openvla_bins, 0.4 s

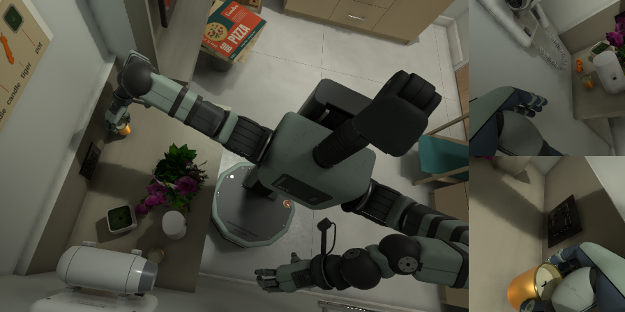R -426 -115 979, -14 34 93, -63 69 -35, 41, tips 13 11 104, 18 65 105, 3 66 105, -10 59 102. L 102 261 620, -22 18 96, 90 -35 27, 81, tips 13 10 103, 18 -89 104, 3 -89 105, -11 -90 102. Base. Camera 1007, 14 -34 -93

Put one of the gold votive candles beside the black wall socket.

166 149 107 133 117 97 85 128 128 128 128 128 128 128 128 128 128 128 128 128 128 128 128 128 128 255 128 128 128 128 128 128 128 128 128 128 128 128 128 128 128
